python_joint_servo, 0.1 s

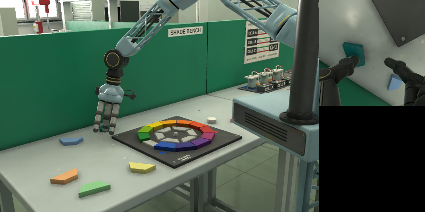R joints -18 55 29 87 -24 35 -109, 679 507 30, 3 22 -98, -95 31 4, 56, tips 0 -40 176, 30 125 157, 0 39 178, -30 125 157. Torso joints 581. Base. Camera -628 779 496, 89 -35 -29, -37 -93 -3
arm.servo_j([-0.310, 0.969, 0.498, 1.511, -0.421, 0.613, -1.905])
arm.gripper.move(0.056)
arm.move_thumb(0.000, -0.040, 0.176)
arm.move_index(0.030, 0.125, 0.157)
arm.move_middle(0.000, 0.039, 0.178)
arm.move_ring(-0.030, 0.125, 0.157)
torso.move(0.581)
base.move(0.000, 0.000, 0.000)

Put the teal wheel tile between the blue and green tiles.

arm.servo_j([-0.292, 0.961, 0.506, 1.525, -0.416, 0.620, -1.914])
arm.gripper.move(0.057)
arm.move_thumb(0.000, -0.042, 0.176)
arm.move_index(0.030, 0.126, 0.157)
arm.move_ring(-0.030, 0.126, 0.157)
